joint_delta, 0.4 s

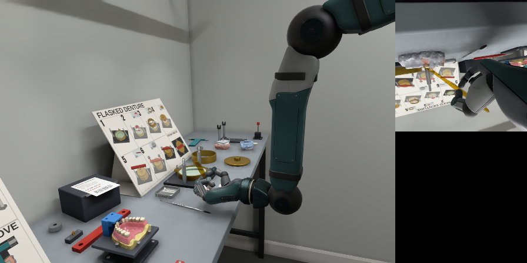R joints -55 101 78 -89 -129, 438 471 87, 84 38 38, -16 85 -50, 1, tips 19 34 106, 20 56 109, 7 45 62. Torso joints 891. Base. Camera -243 558 364, 97 -11 -22, -13 -99 -4

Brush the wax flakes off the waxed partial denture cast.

R481447576479500499t501504498i501491494m500500500 B500500500
